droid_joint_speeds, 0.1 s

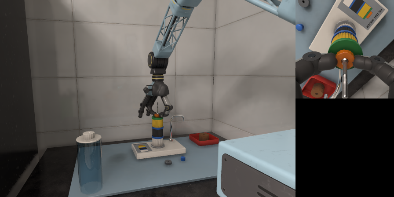R joints -5 48 -5 81 5 51 -28, 844 26 196, 0 0 -100, 90 44 0, 22, tips 0 -24 157, 30 95 176, 0 22 159, -30 94 176. Torso joints 605. Camera -33 414 415, 93 -35 -13, -36 -93 -1

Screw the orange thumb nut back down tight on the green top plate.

[-0.04, 0.01, -0.05, -0.02, 0.02, 0.02, 0.15, 0.95, 0.000, 0.000, 0.000, 0.000, 0.000, 0.000, 0.000, 0.000, 0.000, 0.000, 0.000, 0.000, 0.000]
